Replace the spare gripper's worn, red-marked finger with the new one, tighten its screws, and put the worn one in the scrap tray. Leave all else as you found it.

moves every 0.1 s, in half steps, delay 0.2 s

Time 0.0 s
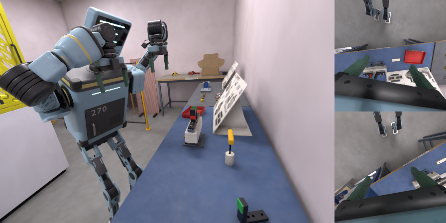C520 R438529415500600500562500578110e396509361 L486520474500600500563500578110e486480549

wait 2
L502500504
L505498506
L507498510499498498500
L512496514497496499500e491500518
L515494519497498499500e487500523
L515494524496498497500e489502526
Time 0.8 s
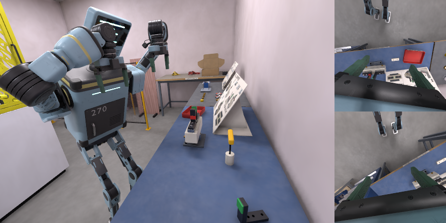C520 R438529415500600500562500578110e396509361 L487519476500600499562501579110e485481552

L518494527496496497500e491506530
L520494530496496497500e487508531
L522496534496496500500e486510534
L522496538495496498500e484512540
L522496543495496498500e484516542
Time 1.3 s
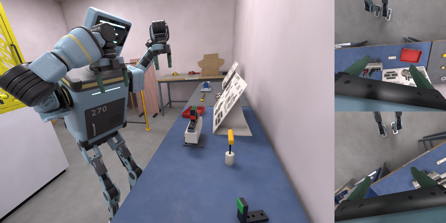C520 R438529415500600500562500578110e396510361 L493518484502600495560503580110e482483560

L523498544493496499500e486520543
L524500546491498500500e484524544
L522504547492498502500e484526544
L520508548492498502500e486532543
L519508546489500501500e486536543
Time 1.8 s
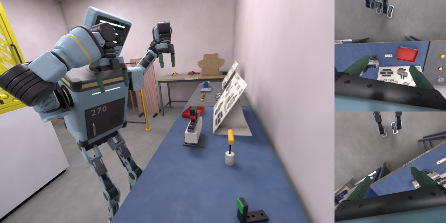C520 R438529415500600500562500578110e396510361 L499518496502599488557509581110e478489572

L518514544490502503500e490540541
L518518543488504504500e491544539
L516522539488506504500e494548537
L513526534488510504500e499552532
L512528528488512504500e500554530
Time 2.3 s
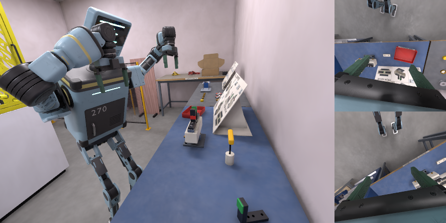C520 R438529415500600500562500578110e396510361 L504522508498597477559520578110e475501584

L510532520487514505500e505556522
L506534512487516505500e508556516
L505536504488518504500e514560511
L505536497488520504500e521556501
L503534489488524502500e520554499
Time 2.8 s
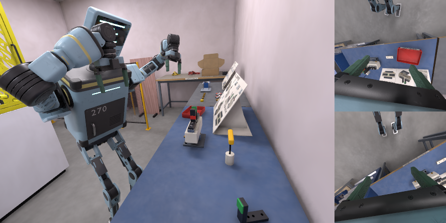C520 R438529415500600500562500578110e396509361 L506531512490593465568532566110e477517589

L499532480489526501500e525550492
L497530472490528498500e532546483
L496528466490530498500e534542478
L493524461492532497500e537538472
L491520460494534497500e538532469
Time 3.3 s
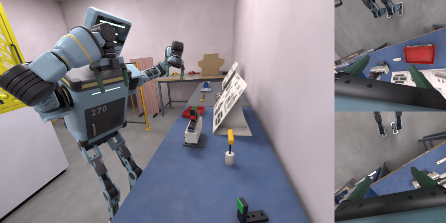C520 R438529415500600500562500578110e396509361 L506539506480589459582538542110e485530586

L489516456495534494500
L487514453495534491500e542522456
L487512453497534490500e533496463
L482506453499536489500e532488461
L481502454501536488500e533488456
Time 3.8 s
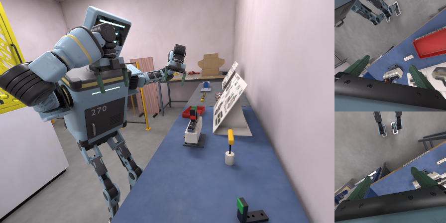C520 R439529415500600500562500578110e396509361 L503544494473589463594533512110e495537575

L482504457501534488500e531490455
L483500459502532486500e527484457
L482500464503530485500e523478461
L481498467506530486500e520468460
L484496470506528486500e517470464
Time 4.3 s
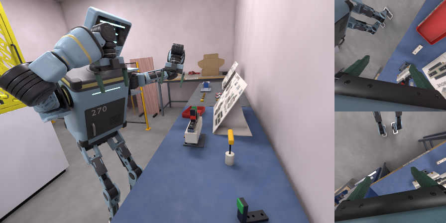C520 R438529415500600500562500578110e396510361 L498544483474593474596521481110e503532563

L486496473506526486500e515468463
Re500500500 L488498477508524485500e510468468
L490496480508522485500e507466469
L490496485508520485500e504466473
L494496488509518486500e502468478
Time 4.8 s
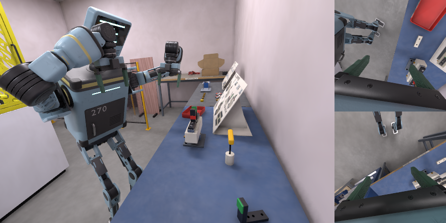C520 R438529415500600500562500578110e396509361 L494543476483598486591510459110e507523553

L494496489507516487500e501468475
L494496489507514487500e500470478
L496496493508512489500e497468481
L497496495506510490500e496474488
L498496496504508491500
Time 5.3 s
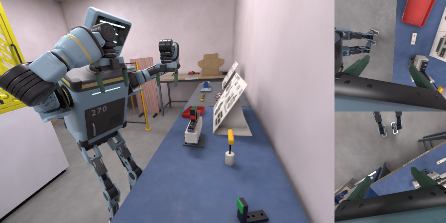C520 R438529415500600500562500578110e396509361 L492542473493600496585503447110e507514547

L498498496503508494500e497484490
L499498498504506495500
L499498498503504496500
L499498498501502497500
Le497492499
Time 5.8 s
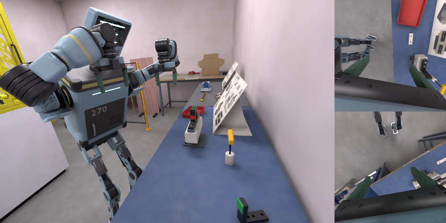C520 R438529415500600500562500578110e396510361 L492541472499600500581500442110e506511545

hold
hold
hold
B504501503
B514502513
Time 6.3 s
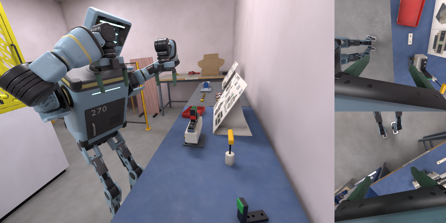C520 R438529415500600500562500578110e396510361 L492541472500600500581500441110e506510545

B528504526
B541507538
B551510547
B556511552
B557511553
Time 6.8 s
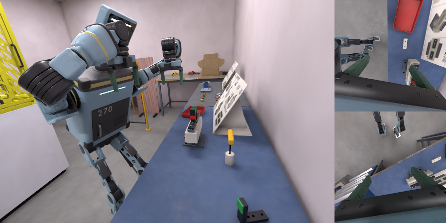C520 R460529414501600500553500585110e424510356 L507541477500600500587500451110e513510551

B552510550
B544508542
B533506531
L495498503 B519503518
hold
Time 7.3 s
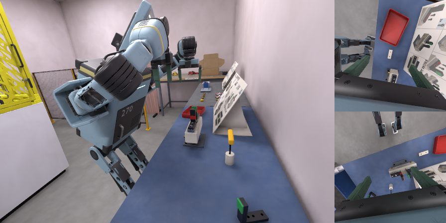C520 R497529417500600500538500592110e470510354 L532542487500600500594500466110e524510561

hold
hold
hold
hold
hold
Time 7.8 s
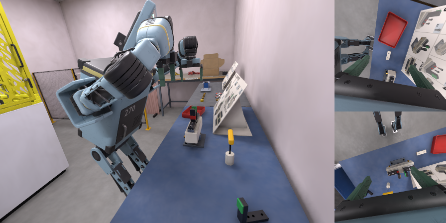C520 R497529418501600500537500593110e472509354 L532541488500600500594500467110e524510562

hold
hold
hold
hold
R519512485500500500460e487492489
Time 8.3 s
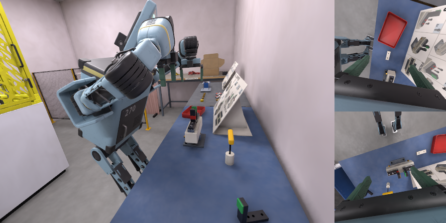C520 R497529418500600500537500593110e473510354 L532541488500600500594500467110e524510562

R540528468500504500460e475486477
R562540450500524500460e466478473
R578550437500548500460e462472475
R586554431500568500473e475486482
R586556431502580499500
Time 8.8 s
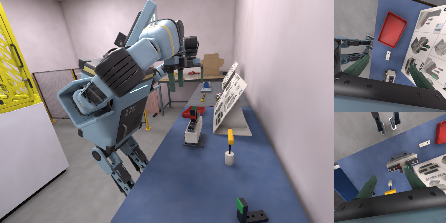C520 R510537408499600500554501584063e466505349 L532541488500600500594500467110e524510562

R588558430499586498500
R588556430499586498500
R586558431499588498500
R583558434499586498500
R579560439499582498500
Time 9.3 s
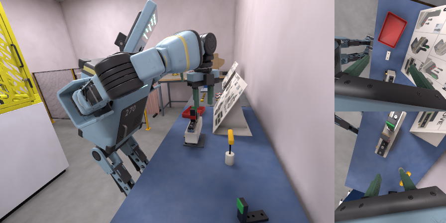C520 R533553389499600500598500522050e469511349 L532541488500600500594500467110e524510562

R570562448499574498500e531526525
R547558464499550498500e523522518
R525548483499524498500
R509528495500510500500
hold
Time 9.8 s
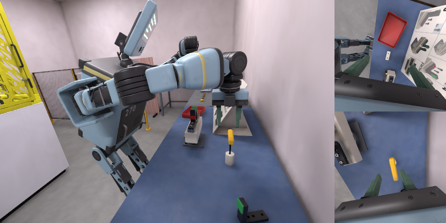C520 R549568377500600500595500468050e475518353 L532541488500600500594500467110e524510562

hold
R500500500
hold
R501510497499498498500
R504528495499496498500
R505548493500496500500
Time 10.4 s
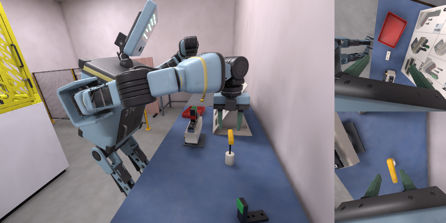C520 R549569377500600500594500467050e475519353 L532541488500600500594500467110e524510562

R505560493
R503558494500498500500
R501544497
R500532500
R500524500
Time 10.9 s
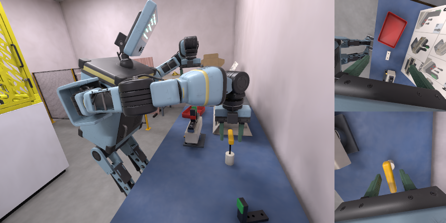C520 R550583375500600500595500469050e476526352 L532541488500600500594500467110e524510562

R500518500
hold
hold
R500498500500500500460
R500500500500500500460
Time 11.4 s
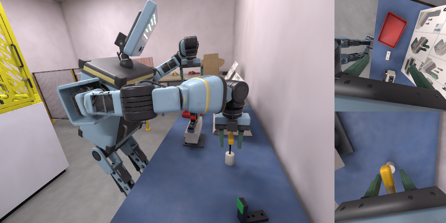C520 R550587375500600500595500469050e476528352 L532541488500600500594500467110e524510562

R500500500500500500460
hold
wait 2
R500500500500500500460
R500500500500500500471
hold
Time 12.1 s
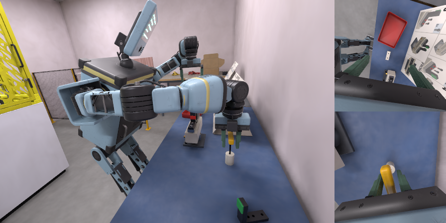C520 R550587375500600500595500469022e476528352 L532541488500600500594500467110e524510562

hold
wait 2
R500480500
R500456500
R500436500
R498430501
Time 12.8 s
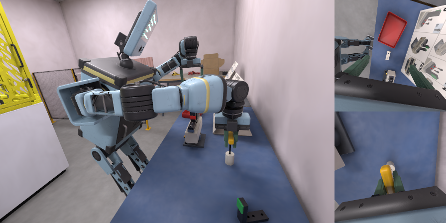C520 R550584375500600500595500469017e476526352 L532541488500600500594500467110e524510562

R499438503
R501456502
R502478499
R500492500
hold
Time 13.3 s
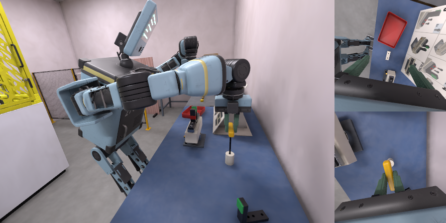C520 R550569375500600500595500469017e476519354 L532541488500600500594500467110e524510562

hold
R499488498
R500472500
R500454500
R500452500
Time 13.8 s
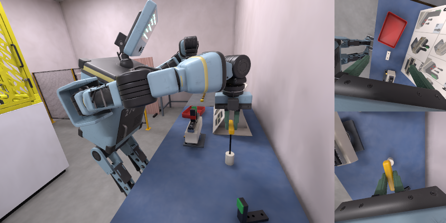C520 R550566375500600500595500469017e476518354 L532541488500600500594500467110e524510562

R500486500
R500528500
R500532500
hold
R500500500
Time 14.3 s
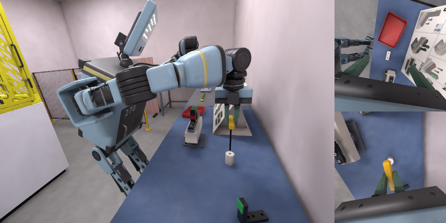C520 R550565375500600500595500469017e476518354 L532541488500600500594500467110e524510562

hold
R499502498
R499512494496500502500
R498524492496500505500
R497526495
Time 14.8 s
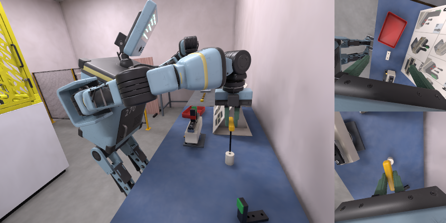C520 R550566374500600499595500469017e476518354 L532541488500600500594500467110e524510562

R498522496498500501500e499500498
R498528496e501506497
R500534496e501512497
R500534496
hold
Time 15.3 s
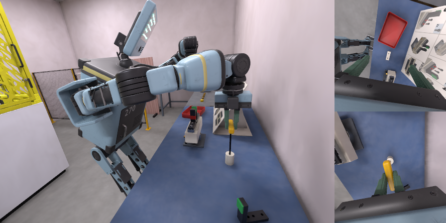C520 R549567374500600498595499469017e476518354 L532541489500600499594500467110e524510562

hold
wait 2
R500528496
R500520496
R499514494
R498510496
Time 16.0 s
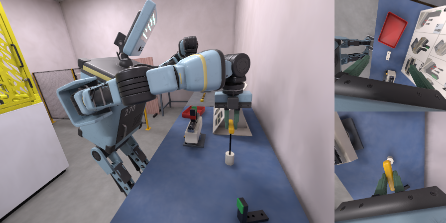C520 R550567374500600498595500469017e476518354 L532541488500600500594500467110e524510562

R496506497
R496504500
R498504501
R500504500
R499504498
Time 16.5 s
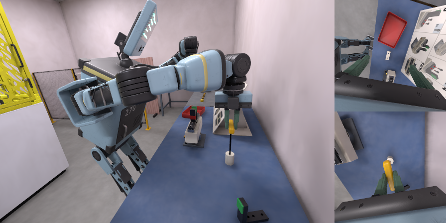C520 R550567374500600498595500469017e476517354 L532541488500600500594500467110e524510562

R498504496
hold
R498504496
R495504496
hold
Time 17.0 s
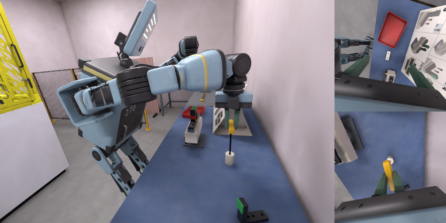C520 R550567374499600498595500469017e476517354 L532541488500600500594500467110e524510562

R494504497
R495504498
R496504500
R496504502
R498504505
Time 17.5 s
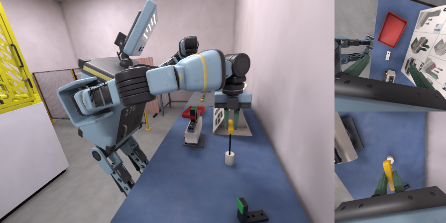C520 R549567374500600498595500469017e475517354 L532541488500600500594500467110e524510562

hold
R498504505
R501504506
hold
R503504505
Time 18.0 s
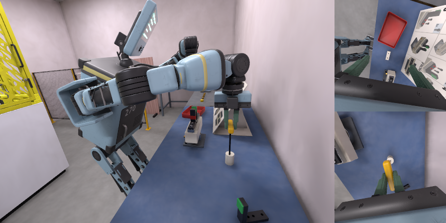C520 R549567374499600496595500469017e476517355 L532541488500600500594500467110e524510562

R505504504
hold
R504504503
R505504502
R507504501
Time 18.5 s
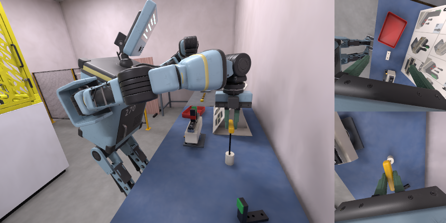C520 R550567374498600496595501469017e477517356 L532541488500600500594500467110e524510562

R504504500
R503504496
R502502495
R500504496
R500504496
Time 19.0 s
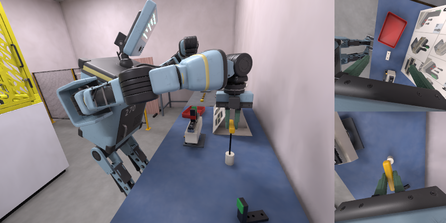C520 R550567374497600498595502469017e477518356 L532541488500600500594500467110e524510562

R497504495
R497502495
R495504496
hold
R495504498
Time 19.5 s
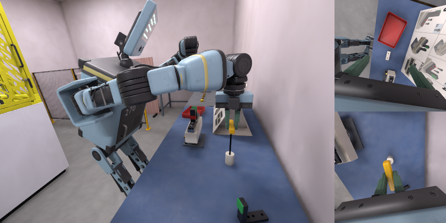C520 R550567373499600498595501469017e476518354 L532541488500600500594500467110e524510562

R495502498
R494504501
hold
R496502505
R497504506
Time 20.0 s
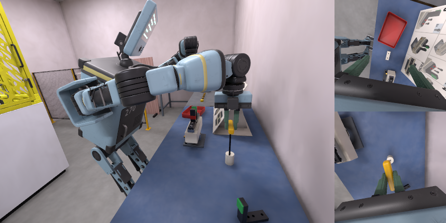C520 R549567373500600497595499469017e475517353 L532541488500600500594500467110e524510562

hold
R501502506
R502502508
hold
R501504506
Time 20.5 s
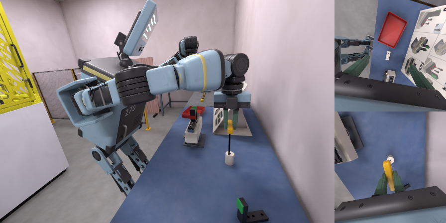C520 R549567374499600497595500469017e476517354 L532541488500600500594500467110e524510562

R503504505
R505502504
R505502504
R505504506
R505502504
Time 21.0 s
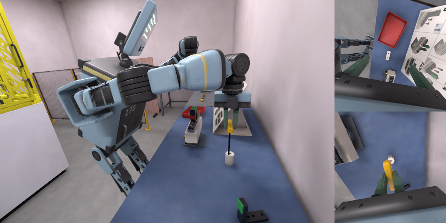C520 R549567375498600496595501469017e476517355 L532541488500600500594500467110e524510562

R506502503
R507504501
hold
R505502497
R504502495
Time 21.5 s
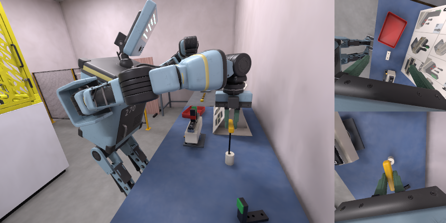C520 R550567375497600497595502469017e477518356 L532541488500600500594500467110e524510562

R504502495
R504504495
R502504495
R501502493
hold
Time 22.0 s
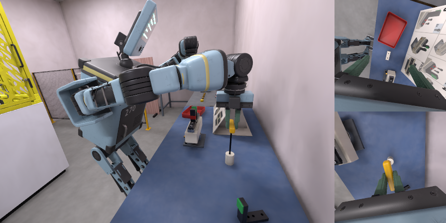C520 R550567375498600498595502469017e477518356 L532541488500600500594500467110e524510562

R502504495
R501504493
R499504494
hold
R498502496
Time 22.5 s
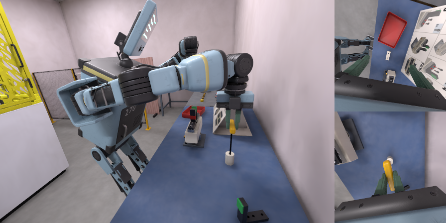C520 R550567374498600498595501469017e477518355 L532541488500600500594500467110e524510562

R497502495
R496504493
R495504496
R495502498
hold
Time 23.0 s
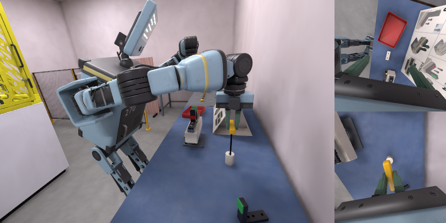C520 R550567373499600498595500469017e476518354 L532541488500600500594500467110e524510562

R495504498
hold
R496502500
R494502501
R494504501
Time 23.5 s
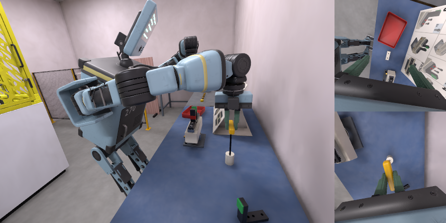C520 R549567373500600498595500469017e475518353 L532541488500600500594500467110e524510562

R496504502
R496502505
hold
R498504505
R498504505
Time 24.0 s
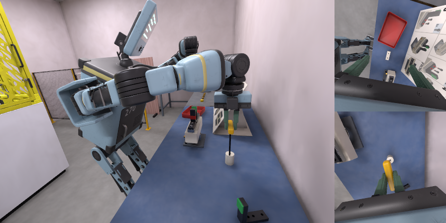C520 R548567373499600497595500469017e475517353 L532541488500600500594500467110e524510562

R498502505
R499502507
R500502509
hold
hold
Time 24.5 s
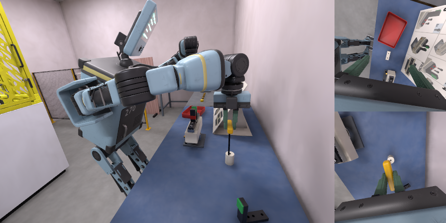C520 R548567374499600496595500469017e475517354 L532541488500600500594500467110e524510562

R503502505
hold
R505504504
hold
R505502504
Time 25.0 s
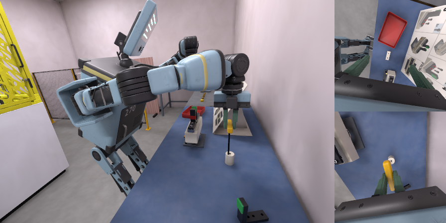C520 R549567375498600496595501469017e476517355 L532541488500600500594500467110e524510562

R506502503
R507502505
hold
R505502502
hold
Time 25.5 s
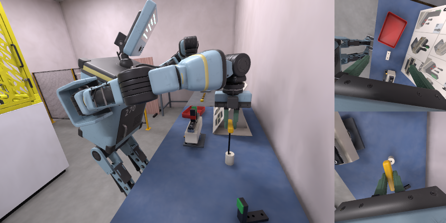C520 R549567375498600497595501469017e477518356 L532541488500600500594500467110e524510562

R504502500
R506502499
R505502497
R505502497
R504502495
